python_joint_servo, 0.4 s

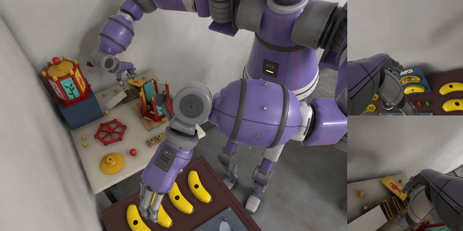R joints 92 86 -106 86 86 -95 166, 231 -564 892, -2 5 -100, -97 -23 0, 55, tips 15 12 124, 24 82 125, 6 82 125, -10 40 66. L joints 110 16 -84 80 -123 81 -115, 605 -7 1113, 0 0 -100, -100 0 0, 96, tips 15 12 123, 21 -106 124, 4 -106 125, -13 -107 122. Torso joints 488. Base. Camera 756 197 1632, -48 -46 -75, -61 79 -8
right.servo_j([1.614, 1.505, -1.845, 1.492, 1.492, -1.663, 2.900])
right.gripper.move(0.055)
right.move_thumb(0.015, 0.012, 0.124)
right.move_index(0.024, 0.082, 0.125)
right.move_middle(0.006, 0.082, 0.125)
right.move_ring(-0.010, 0.040, 0.066)
left.servo_j([1.925, 0.285, -1.460, 1.403, -2.140, 1.409, -2.009])
left.gripper.move(0.096)
left.move_thumb(0.015, 0.012, 0.123)
left.move_index(0.021, -0.106, 0.124)
left.move_middle(0.004, -0.106, 0.125)
left.move_ring(-0.013, -0.107, 0.122)
torso.move(0.488)
base.move(0.000, 0.000, 0.000)

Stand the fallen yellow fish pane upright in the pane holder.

right.servo_j([1.471, 1.547, -1.914, 1.316, 1.673, -1.482, 2.893])
right.move_index(0.024, 0.081, 0.125)
left.servo_j([1.925, 0.285, -1.460, 1.402, -2.140, 1.409, -2.009])
